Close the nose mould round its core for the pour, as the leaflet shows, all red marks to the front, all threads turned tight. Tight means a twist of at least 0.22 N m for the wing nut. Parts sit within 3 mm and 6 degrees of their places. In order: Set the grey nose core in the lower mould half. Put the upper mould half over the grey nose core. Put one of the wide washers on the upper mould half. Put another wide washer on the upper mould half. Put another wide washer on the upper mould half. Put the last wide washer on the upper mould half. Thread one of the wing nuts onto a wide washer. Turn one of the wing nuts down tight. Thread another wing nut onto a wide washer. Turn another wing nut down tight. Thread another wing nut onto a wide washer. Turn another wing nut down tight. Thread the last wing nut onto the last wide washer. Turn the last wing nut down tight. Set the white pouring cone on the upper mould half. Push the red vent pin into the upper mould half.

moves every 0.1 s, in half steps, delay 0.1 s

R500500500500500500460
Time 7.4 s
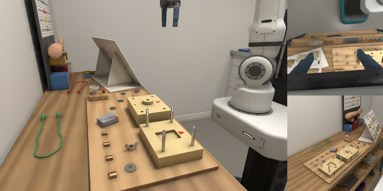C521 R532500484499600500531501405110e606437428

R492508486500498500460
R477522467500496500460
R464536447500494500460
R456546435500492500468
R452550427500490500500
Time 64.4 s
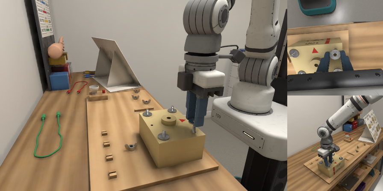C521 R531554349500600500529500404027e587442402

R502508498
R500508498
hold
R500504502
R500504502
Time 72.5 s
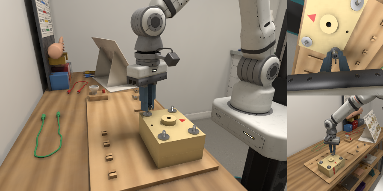C521 R504556373499600500428499431016e573446407

R500510500
hold
R500502502
R500500500
hold
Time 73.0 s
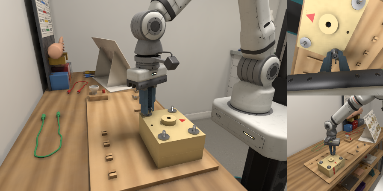C521 R503558373500600500428500431016e572446406

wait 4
R500500500500538500500
R500500500500578500500
R500500500500600500500
R500500500500608500500
R502500500500612500500
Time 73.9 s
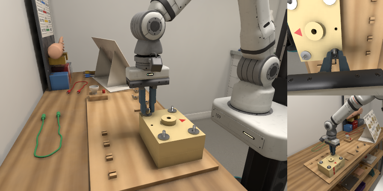C521 R503558373500600500402500481016e572446406

R502500502500606500500
R502500502500566500500
R502500500502524500500
hold
R502500500500500500500
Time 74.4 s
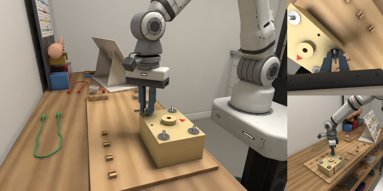C521 R503558373500600500409500541016e572446406

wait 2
R502500500500500500510
R502500500500500500509
hold
R500500500500498500500
R500496502
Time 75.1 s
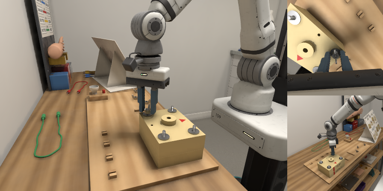C521 R504558373500600500409500542025e572446406

R500478502
R498462502500500500475
R486470510
R475488519
R479510517
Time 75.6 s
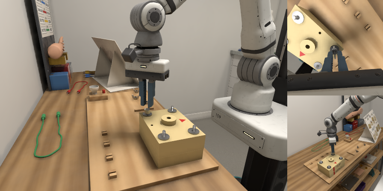C521 R502553374499600500409500541007e574445408

R490520510
R510516514500492500500
R529506517500484500500
R538500507500482500500
R540500491500482500500
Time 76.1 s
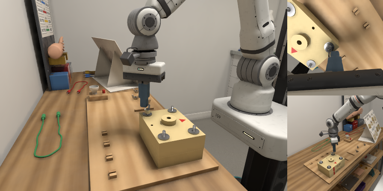C521 R502556378500600500407500536000e573445409

R535500475500482500500
R523498463500482500500
R503500458500482500500
R485502460500480498500
R469500471500480500500
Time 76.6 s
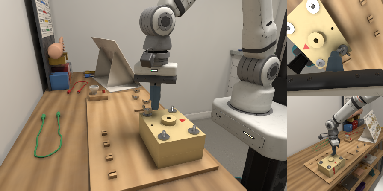C521 R509556372499600500402499520000e577444407

R462500485500482500500
R458500501498482500500
R460500515498482500500
R473500533500482500500
R487500542500482502500
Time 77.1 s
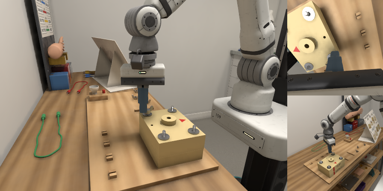C521 R500556369500600500400500502000e570448405

R505500542500482502500
R521500537500482500500
R535498523500480500500
R542498509500480500500
R544500493502482500500
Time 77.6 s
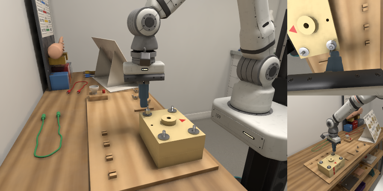C521 R502556378499600499401499485000e573445409

R535500475502482500500
R519500461500482498500
R505500458500482498500
R487500460500482500500
R471500467500480500500
